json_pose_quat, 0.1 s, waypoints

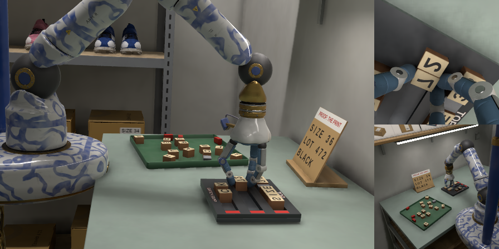R 549 -146 36, 1 -2 -100, 100 -4 1, 19, tips 0 -35 146, 8 4 146, -7 5 147. Base. Camera 260 -1115 372, 14 97 -21, 99 -14 5
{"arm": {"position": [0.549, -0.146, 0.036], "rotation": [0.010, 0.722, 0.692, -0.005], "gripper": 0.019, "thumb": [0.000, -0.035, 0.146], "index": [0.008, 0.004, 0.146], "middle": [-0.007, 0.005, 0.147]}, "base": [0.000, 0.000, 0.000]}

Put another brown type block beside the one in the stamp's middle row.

{"arm": {"position": [0.548, -0.146, 0.037], "rotation": [0.015, 0.722, 0.691, 0.003], "gripper": 0.028, "thumb": [0.000, -0.050, 0.146], "index": [0.006, 0.003, 0.147], "middle": [-0.007, 0.004, 0.147]}, "base": [0.001, 0.000, 0.001]}
